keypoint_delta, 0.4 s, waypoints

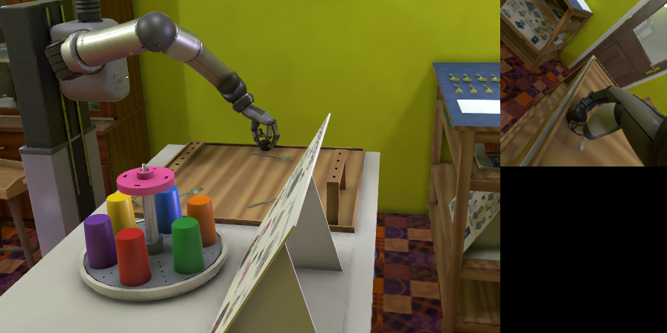R 19 511 1474, 0 100 0, 94 -1 -34, 22, tips 13 22 104, 20 57 105, 5 56 105, -9 34 54. Base. Camera 1336, -2 37 93, 100 4 0

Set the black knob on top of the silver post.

R493460485515499492486500507t501517495i499490497m500491496r500500497 B500500500
